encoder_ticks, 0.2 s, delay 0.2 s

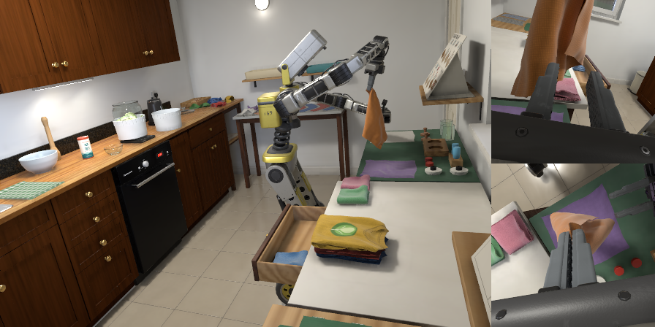R joints 116 16 -87 66 125 -111 -97, 437 -55 1210, -24 10 -97, 40 92 0, 2. L joints 63 35 -80 70 -10 73 75, 460 30 1021, -28 -96 8, -96 28 0, 30. Torso joints 435. Base. Camera 376 -1949 1501, -30 90 -31, 95 26 -14
3364,2229,1053,2802,3474,786,942,2,2764,2442,1142,2843,1929,2875,2907,30,435,0,0,2048

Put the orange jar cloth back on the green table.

3364,2229,1053,2801,3474,786,942,5,2769,2424,1136,2809,1922,2908,2904,30,435,0,0,2048
